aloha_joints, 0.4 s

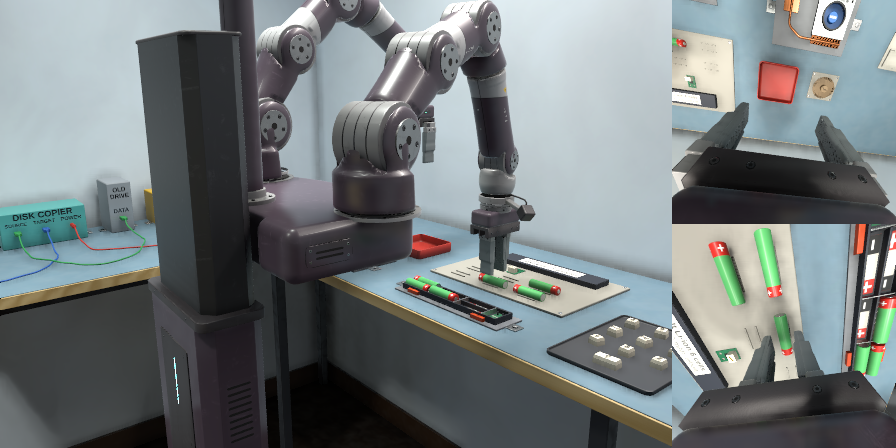R joints -16 49 9 101 0 22 -75, 451 -76 41, 0 0 -100, -100 -2 0, 29. L joints 6 28 11 86 0 55 -6, 503 235 236, 0 0 -100, 0 100 0, 94. Torso joints 725. Base. Camera -461 -868 431, 54 81 -24, 83 -56 -3
[0.104, 0.484, 0.193, 1.496, 0.000, 0.969, -0.104, 1.00, -0.280, 0.847, 0.158, 1.756, 0.004, 0.377, -1.314, 0.31, 0.725, 0.000, 0.000, 0.000]

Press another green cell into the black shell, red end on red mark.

[0.104, 0.485, 0.192, 1.495, 0.000, 0.970, -0.104, 1.00, -0.282, 0.856, 0.162, 1.752, 0.001, 0.365, -1.309, 0.31, 0.725, 0.000, 0.000, 0.000]
